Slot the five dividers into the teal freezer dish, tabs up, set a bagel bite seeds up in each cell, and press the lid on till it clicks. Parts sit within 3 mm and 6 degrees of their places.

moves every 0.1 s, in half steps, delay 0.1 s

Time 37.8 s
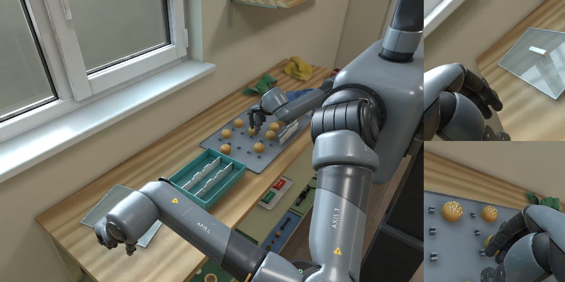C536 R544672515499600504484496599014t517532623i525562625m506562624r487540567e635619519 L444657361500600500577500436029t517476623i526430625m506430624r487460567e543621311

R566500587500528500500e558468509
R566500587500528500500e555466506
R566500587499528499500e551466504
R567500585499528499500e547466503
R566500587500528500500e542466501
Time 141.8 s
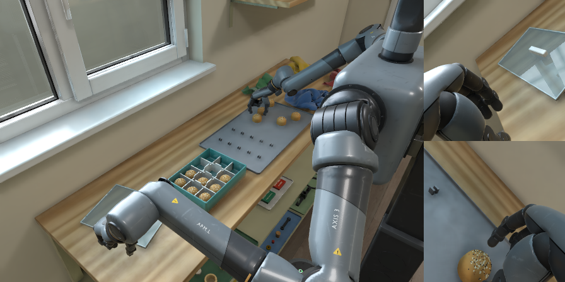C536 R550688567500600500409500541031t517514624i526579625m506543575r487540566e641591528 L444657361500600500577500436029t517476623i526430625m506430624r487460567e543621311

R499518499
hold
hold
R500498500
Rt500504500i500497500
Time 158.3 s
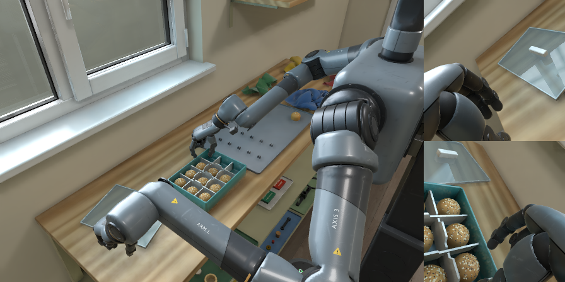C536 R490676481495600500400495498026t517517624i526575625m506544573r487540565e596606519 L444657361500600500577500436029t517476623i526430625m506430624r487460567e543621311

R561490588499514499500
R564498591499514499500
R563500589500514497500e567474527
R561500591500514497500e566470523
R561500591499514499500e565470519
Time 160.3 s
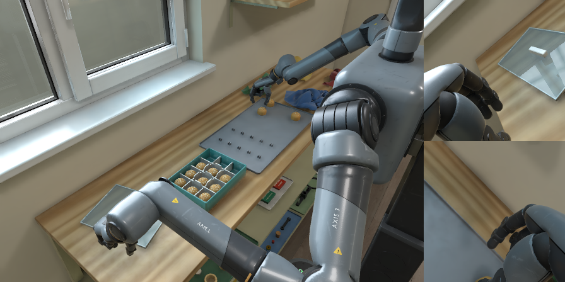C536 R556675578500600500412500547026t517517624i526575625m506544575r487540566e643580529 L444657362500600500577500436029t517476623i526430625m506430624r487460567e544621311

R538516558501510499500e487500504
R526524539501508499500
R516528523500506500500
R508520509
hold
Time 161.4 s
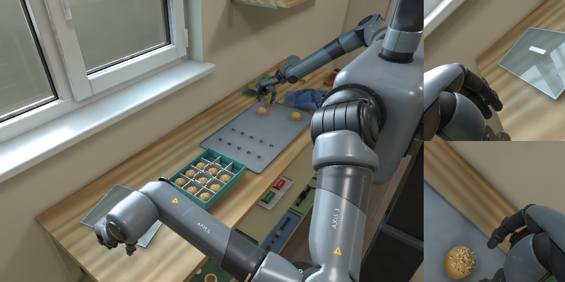C536 R562681587500600500415500553026t517517624i526575625m506544575r487540566e640582529 L444657362500600500577500436029t517476623i526430625m506430624r487460567e543621311

R481532477
R489538486
R493538493
R497530500
R500518500
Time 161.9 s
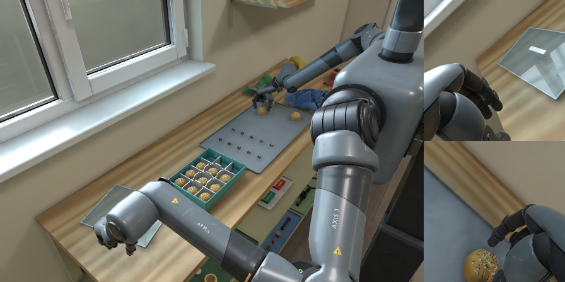C536 R558690583500600500415500553032t517513624i526579625m506544575r487540566e638590529 L444657362500600500577500436029t517476623i526430625m506430624r487460567e543621311

R503506500
hold
hold
R500500500t500504500i500497500
R500502500t500506500i499495500
Rt500506500
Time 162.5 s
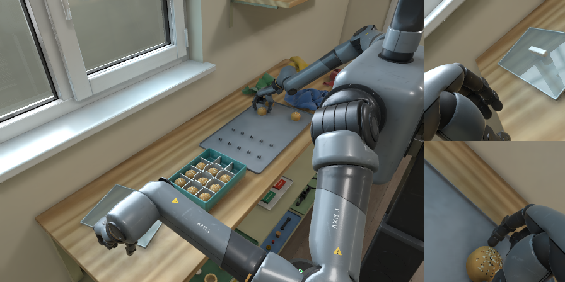C536 R559691583500600500415500553029t517515624i526578625m506544575r487540566e638591529 L444657361500600500577500436029t517476623i526430625m506430624r487460567e543621311

Rt500505500i499495500
Rt500504500i499495500
R500496500t501502500i500498500
R500482500t501506499i500495499m500500498r500500499
R500462500t501510498i499491498m500500497r500500497
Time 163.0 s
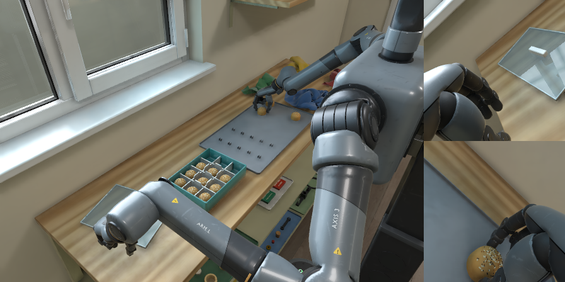C536 R559691583500600500415500553024t517519624i526574625m506544575r487540566e639590529 L444657361500600500577500436029t517476623i526430625m506430624r487460567e543621311

R497436494500498500500
R495422483500496500500t501511498i499489498m500500497r500500497
R486426456500492500500i499489498m500500497r500500497
R475442427500490500500m500500497
R467466410500488500500m500500497r500500497
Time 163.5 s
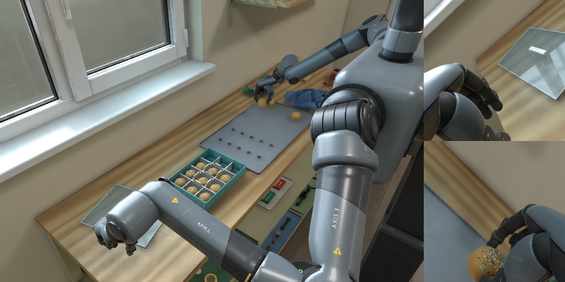C536 R556674577499600501413499549021t516521623i526572625m506544570r487541562e646579528 L444657361500600500577500436029t517476623i526430625m506430624r487460567e543621311

R466486403500488500500e513494496
R464498399499488501500m500500497r500501497
R463500400499488501500
R464502399499488501500m500500497r500501498
R464500399500488503500
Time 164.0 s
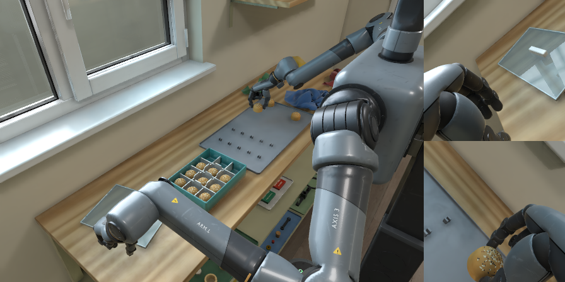C536 R547671550499600501408499540021t516521623i526572625m506544566r487541558e648581527 L444657361500600500577500436029t517476623i526430625m506430624r487460567e543621311

R463500397500488503500
R463500400499486501500m500501499r500501499
R463500400499486501500
R464500399500488500500e472526505
R464500399500488500500e463530505
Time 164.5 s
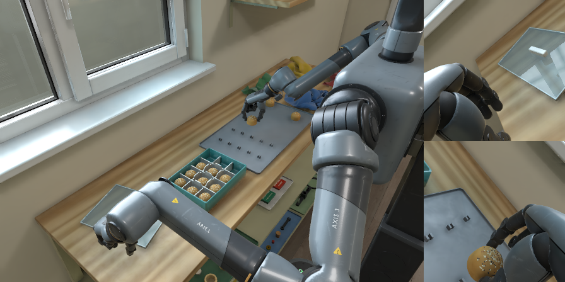C536 R538671526497600501404497530021t516521623i526572625m506545564r486542557e645587528 L444657361500600500577500436029t517476623i526430625m506430624r487460567e543621311

R463500400500488503500e462532503
R464500399500488503500e459538500
R464498399499488501500
R464500399500488500500
R464500401501488501500
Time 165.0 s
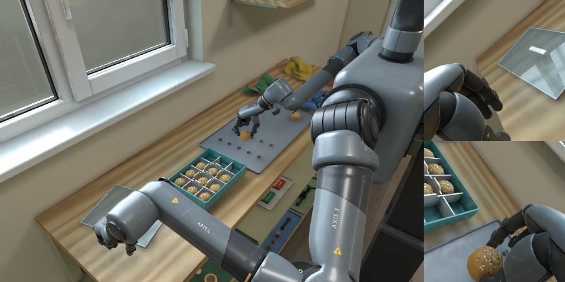C536 R529671499496600500402496519021t516521623i526572625m506545564r486543557e634597528 L444657361500600500577500436029t517476623i526430625m506430624r487460567e543621311

R466500406500488503500
R470504410499488501500e440534486
R474510423500490500500
R476516437500492500500
R484524457499494501500
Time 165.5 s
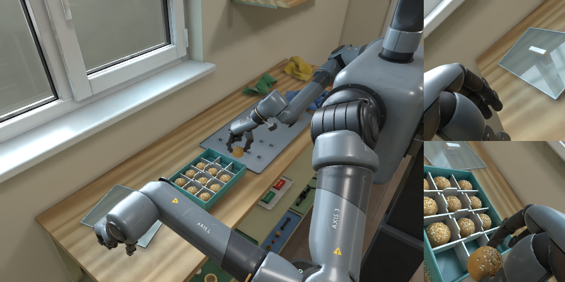C536 R520673473496600500400496508021t516521623i526572625m506545564r486543557e617609524 L444657361500600500577500436029t517476623i526430625m506430624r487460567e543621311

R492526474500496503500
R499518490t503510498
R500506497
hold
hold
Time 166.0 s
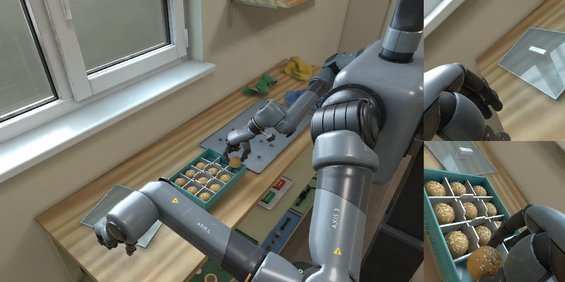C536 R518677468495600500400495505021t517521623i526572625m506545564r486543557e615613522 L444657361500600500577500436029t517476623i526430625m506430624r487460567e543621311

R501516501t502509499i499491498
R501534501t502507499i499493499
R501536501t501506499i499494499
R500524500t501505499i499495499m500499501r500500501
R500512500t501504499m500499502r500499502
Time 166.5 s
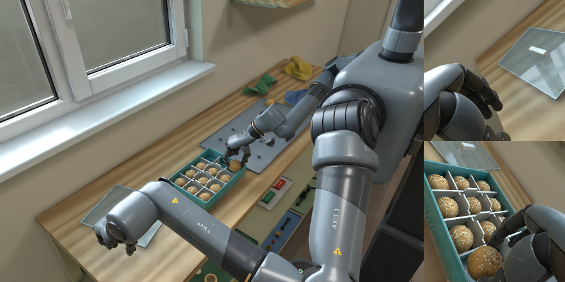C536 R518682468495600500400495505022t517521623i526573625m506545564r486543557e616616520 L444657361500600500577500436029t517476623i526430625m506430624r487460567e543621311

Rt502503500i500496499m500499503r500499503
Rm500500503r500499503
Rm500500503
Rt501502500i500497500
Rt500501500i500499500m500500499r500500499
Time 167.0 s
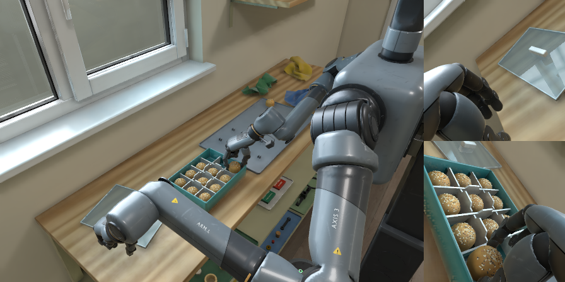C536 R518684468495600500400495505022t517520624i526573625m506544567r487541560e616617520 L444657361500600500577500436029t517476623i526430625m506430624r487460567e543621311

R501498499t500499500i500501500
Rt500498500
R500496500
hold
R501492501
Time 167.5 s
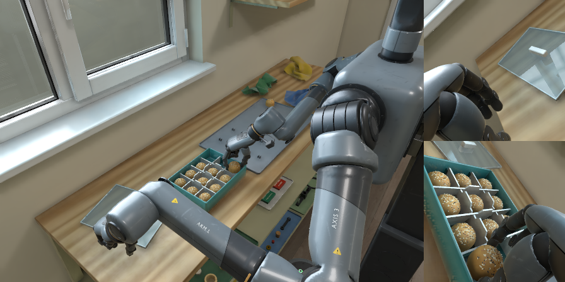C536 R518684468495600500400495505023t516520623i526576625m506544567r487541559e616617520 L444657361500600500577500436029t517476623i526430625m506430624r487460567e543621311

R503478503t501498500
R507464507t501498500e501472516
R523462530500504497500m500500501r500500501
R545470556500508497500t500499500m500499504r500499504
R560482575500510500500m500500506r500499505
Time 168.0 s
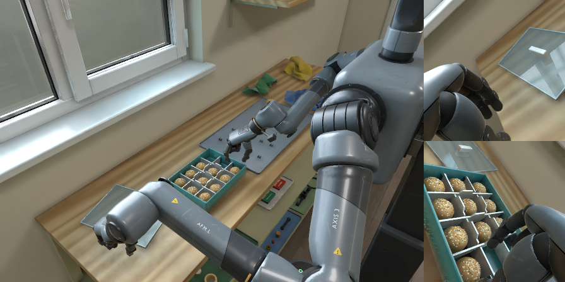C536 R520677471495600500400495507025t517518623i526575625m506544567r487541559e618611523 L444657361500600500577500436029t517476623i526430625m506430624r487460567e543621311

R567494582500510500500m500500506r500499505
R568498587500510497500r500500504e583446512
R567500585500512497500m500500502e578444506
R566500584499512499500m500500501e575442501
R567502585499512499500m500500501
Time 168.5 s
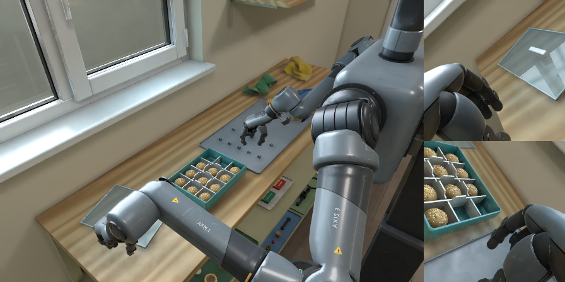C536 R539675495496600501402496518025t517517624i526575625m506544574r487540566e644596527 L444657362500600500577500436029t517476623i526430625m506430624r487460567e543621311

R568500587500512497500
R570502585500512497500
R567502585501512499500
R567502585500512500500
R567500585499510499500
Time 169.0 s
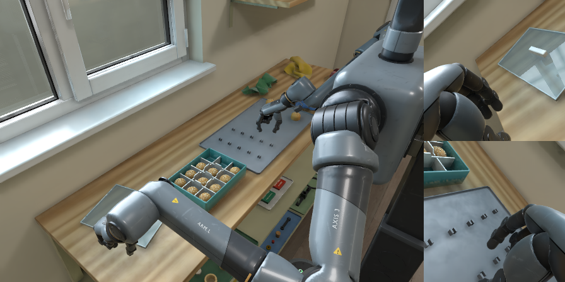C536 R557675518497600501404497528025t517517624i526575625m506544575r487541566e660581523 L444657361500600500577500436029t517476623i526430625m506430624r487460567e543621311

R568500587500510497500
R568500587500512497500
R569500584499512499500
R567500585499512499500
R569502584499512499500
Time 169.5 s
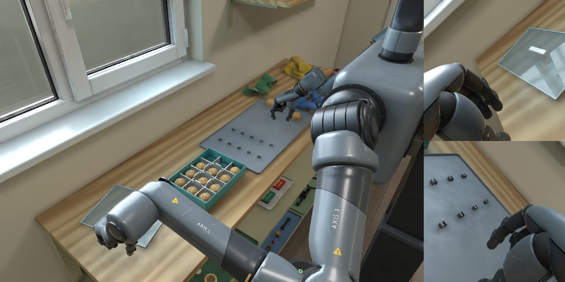C536 R575675541499600500408499538025t517517624i526575625m506544575r487541566e667571518 L444657361500600500577500436029t517476623i526430625m506430624r487460567e543621311

R568500587501512499500
R569502584501512499500
R566502581499512499500
R562506577499510499500
R551510568500510500500
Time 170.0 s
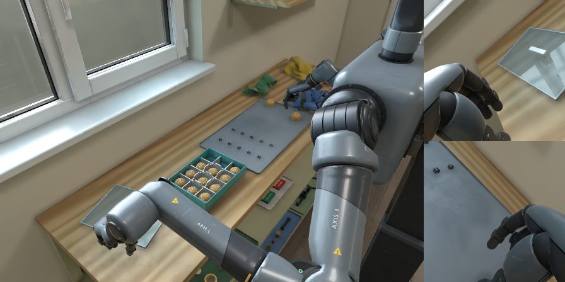C536 R593675564500600500412500548025t517517624i526575625m506544575r487541566e669569516 L444657361500600500577500436029t517476623i526430625m506430624r487460567e543621311

R542518553500508500500
R529524536501506499500
R516528520501504499500
R508520509
hold
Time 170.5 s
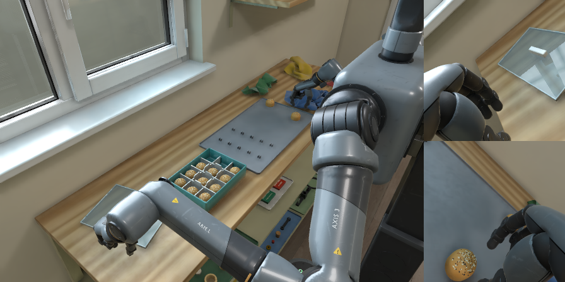C536 R601680574500600500415500552025t517517624i526575625m506544575r487541566e669574516 L444657362500600500577500436029t517476623i526430625m506430624r487460567e543621311

hold
hold
hold
hold
R497500500
hold
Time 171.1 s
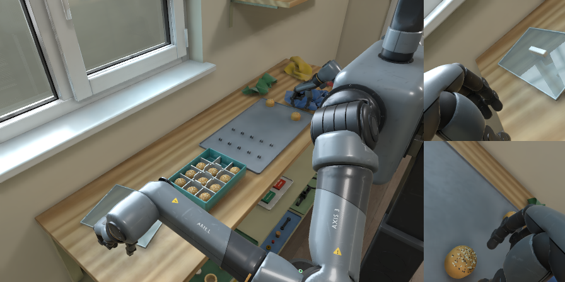C536 R602681574500600500415500553025t517517624i526575625m506544575r487541566e670575516 L444657361500600500577500436029t517476623i526430625m506430624r487460567e543621311

hold
hold
R490508490t500496500i500504500
R481518480
R479530478
R488538487
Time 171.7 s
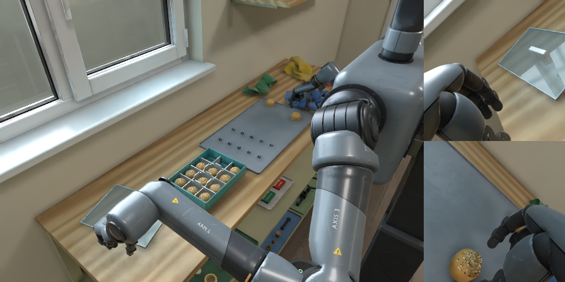C536 R599683572500600500415500553029t517515624i526577625m506544575r487541566e669576517 L444657361500600500577500436029t517476623i526430625m506430624r487460567e543621311

R494538494
R499530499
R500516500
hold
R500500500
